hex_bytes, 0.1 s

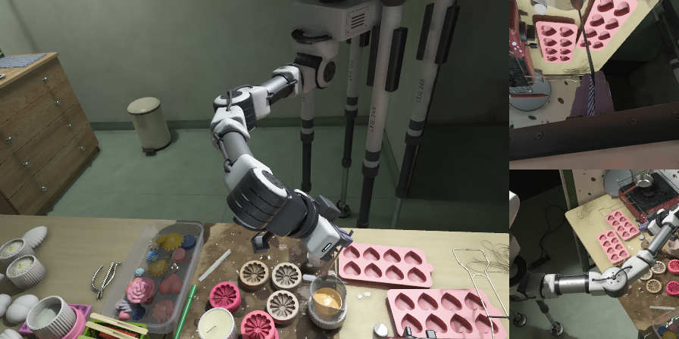R 109 467 378, 62 75 25, -37 -1 93, 5. Camera 682, -7 61 79, 99 11 0

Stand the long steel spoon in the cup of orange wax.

7FC7D37F47F67D8809FF3
